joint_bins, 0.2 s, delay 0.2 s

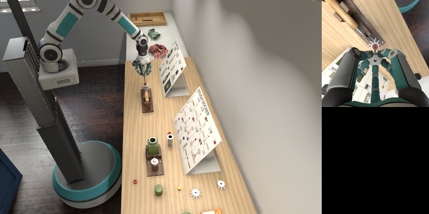R joints -3 39 102 0 39 -68, 597 32 185, 0 0 -100, 32 95 0, 29, tips 0 -22 146, 21 -7 147, 13 18 147, -13 18 146, -22 -7 147. Torso joints 872. Base. Camera 271 -1272 1059, 24 70 -67, 94 -34 -2

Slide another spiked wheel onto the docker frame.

128 130 127 128 126 128 22 128 128 128 128 128 128 128 128 128 128 128 128 128 128 128 128 128 128 128
